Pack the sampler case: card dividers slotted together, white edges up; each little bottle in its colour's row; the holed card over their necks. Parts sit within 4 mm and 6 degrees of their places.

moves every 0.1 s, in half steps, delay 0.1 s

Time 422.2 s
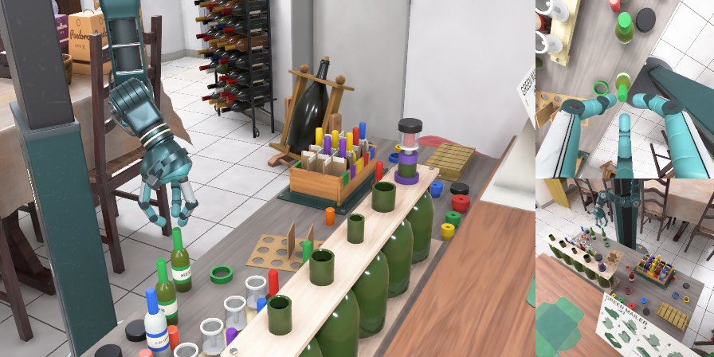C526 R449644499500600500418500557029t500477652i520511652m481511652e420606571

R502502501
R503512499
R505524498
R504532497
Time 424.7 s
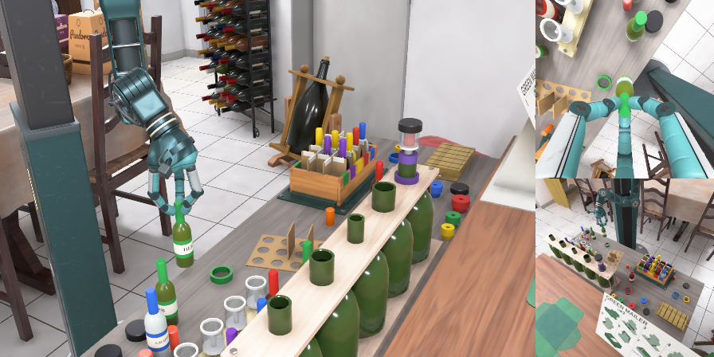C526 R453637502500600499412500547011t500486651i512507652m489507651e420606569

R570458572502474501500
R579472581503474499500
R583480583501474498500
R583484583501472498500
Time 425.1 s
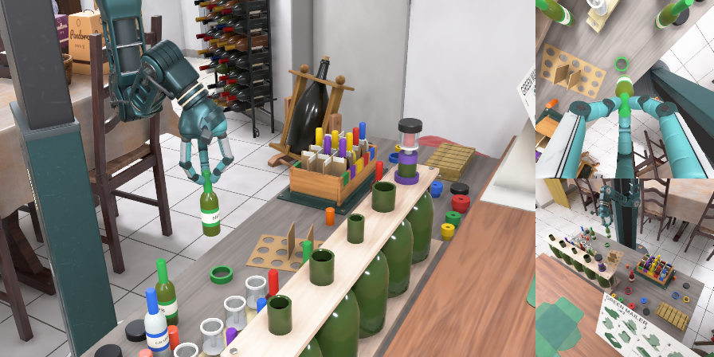C526 R467629517499600500405499530011t500486651i512507652m489507651e420606569

R583484583501472498500
R583484583501472498500
R583484583503474499500
R583484583503474499500
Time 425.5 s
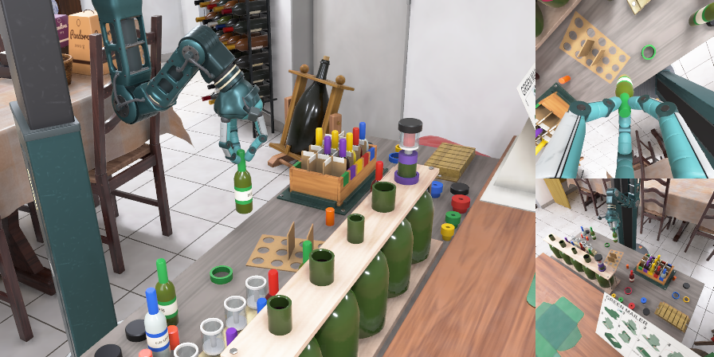C526 R484626534499600499401499511011t500486651i512507652m489507651e422606568

R583484583501474498500
R583484583501472498500
R584482581501472498500
R585482582501472498500
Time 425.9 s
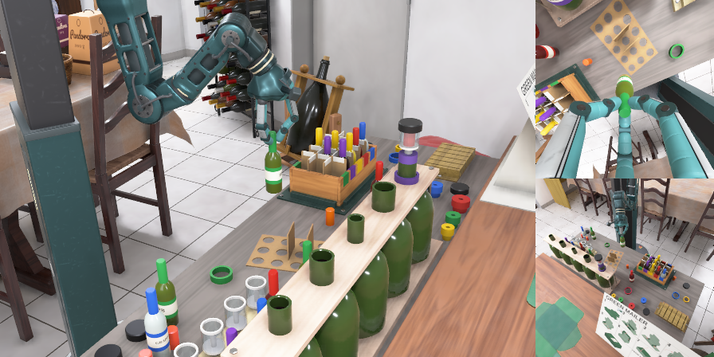C526 R501623551499600499400499491011t500486651i512507652m489507651e432606565

R583484583501474498500
R583484583503474499500
R583482583503472499500
R583482583501472498500
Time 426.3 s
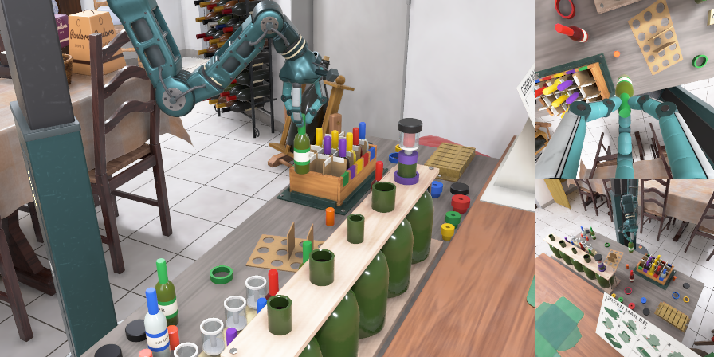C526 R518620568499600500404499473011t500486651i512507652m489507651e447602567

R580482579501474498500
R570484572501476498500
R559490559501480498500
R540504540501484498500
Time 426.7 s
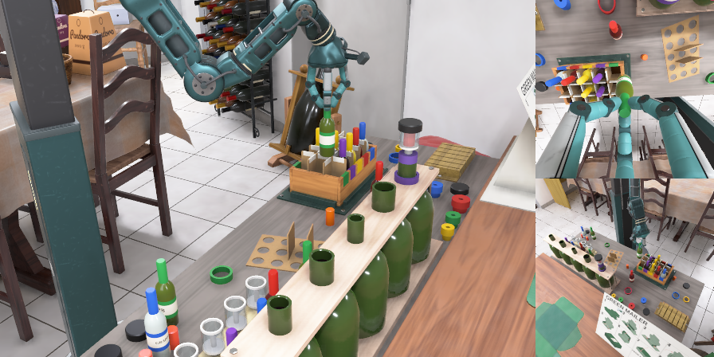C526 R534617584499600500410499455011t500486651i512507652m489507651e462596572

R523518524501490498500
R509524509500494500500
R502520501
R498512499
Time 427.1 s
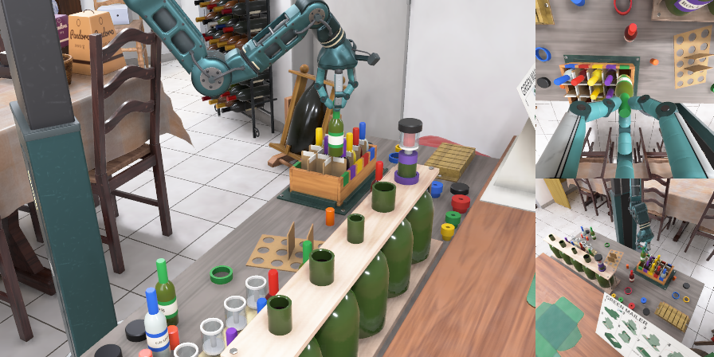C526 R538620588499600500414499450011t500486651i512507652m489507651e465594574

R500504500501500498500
R500500500
hold
hold
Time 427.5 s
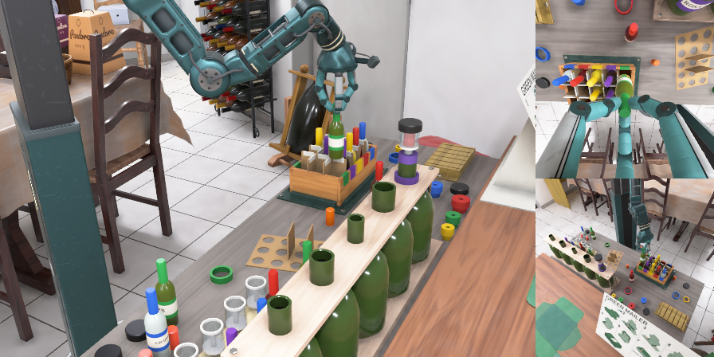C526 R538622588500600500414500449011t500486651i512507652m489507651e464594574

hold
R500506500
R501516498
R501522498
R501524498i474483480m525485481
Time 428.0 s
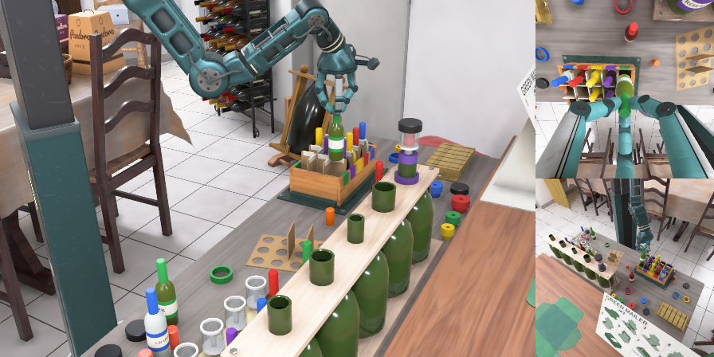C526 R538623588500600500414500449011t500486651i512507652m489507651e464594573

R498536499
R499550502i474483480
R497568501i474483480
R499578502i474483480
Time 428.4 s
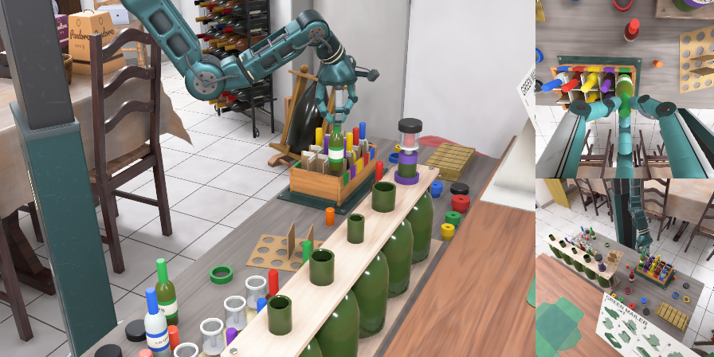C526 R538632588500600500414500449011t500486651i512507652m489507651e460596573

R498578499i474483480
R500566500t500516491i480487486m520488487
R500546500t500506497i493495496m507496496
R499528502t500499500i501500500m499500500
